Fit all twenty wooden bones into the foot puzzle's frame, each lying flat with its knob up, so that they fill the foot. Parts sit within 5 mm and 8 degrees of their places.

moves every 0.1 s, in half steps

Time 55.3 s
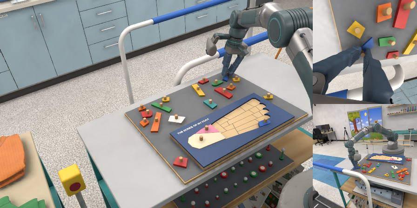C536 R560672534477597495405476478012e588585445

hold
R500496498
R500492498
R500484498
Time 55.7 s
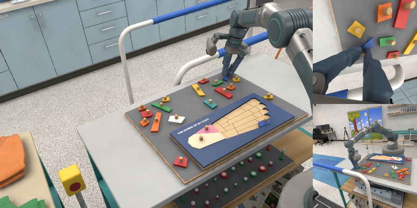C536 R560671534477597495405476478011e588586446

R499470496
R499460494
R499452482500492500500
R499454465500478500500
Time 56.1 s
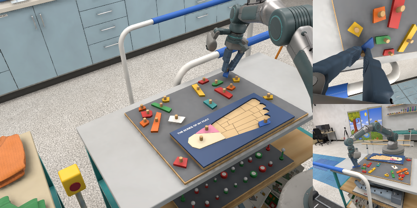C536 R560665533477597495406476477011e588583444

R500460437500460500500
R501470412500444498500
R502482390501430498500
R501492377500420500500
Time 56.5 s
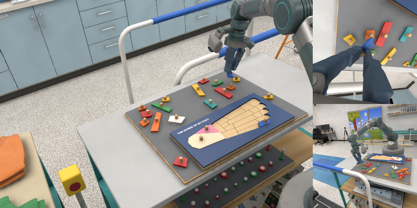C536 R560660520479597489416477451011e588570435

R503498370498416499500
R506496370498416499500
R505496371499414499500
R505496372499414498500
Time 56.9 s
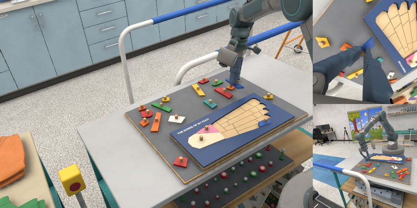C536 R561659492490598480463478410011e586556421

R503498373499414498500
R505498372499416498500
R505498373498416498500
R505496374498416498500
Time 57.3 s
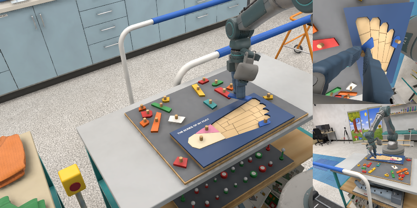C536 R562660467503598479518479404011e585545405

R503496377498414500500
R504498381500416500500
R504498394500426500500
R504498412498440499500
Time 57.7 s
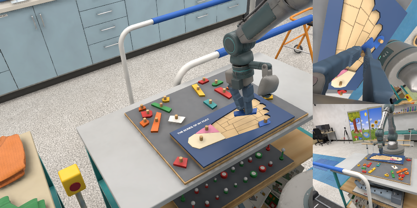C536 R563660444514598485567479429011e586537387

R502502442498460499500
R502510465499476499500
R501516483
R501518492
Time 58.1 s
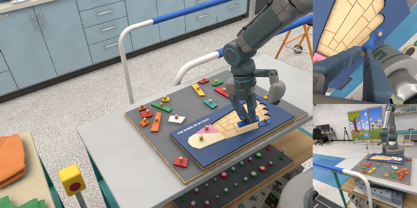C536 R563662436518598488580478444011e586536382

R500514497
R500508500
R500502500
R502500499
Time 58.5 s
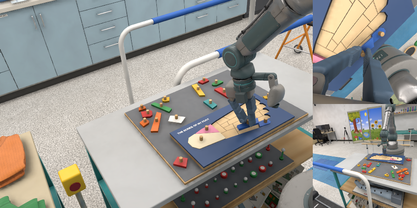C536 R563664436518598488580478444011e585536384

hold
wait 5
R503500500
R504502502
R504506499
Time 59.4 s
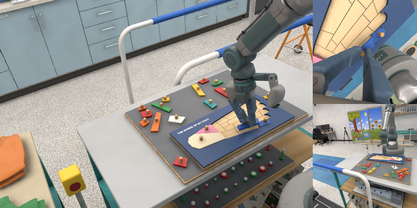C536 R563665436518598488580478444011e585537384

R502510499
R500512497
R502512499
R502512499501500502500
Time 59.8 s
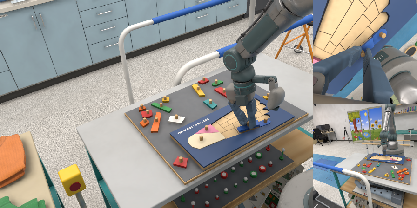C536 R564667436518598488580478444011e584537386

R502510499
R502506496
R502504496
hold
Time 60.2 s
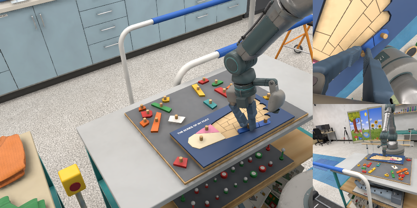C536 R564669436517598488580479444011e584537387

R502498499
hold
hold
R502498499500500500506
hold
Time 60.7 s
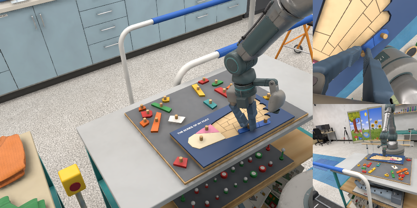C536 R564669436518598488580479444012e584537387

R503494498
R503488495
R503476495
R500464500
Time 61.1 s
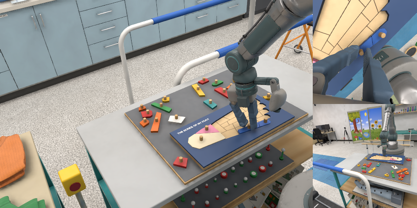C536 R564667435518598488580479444017e585537385

R497460515500498500500
R493466533500496500500
R488480563499492498500
R485490588499490498500
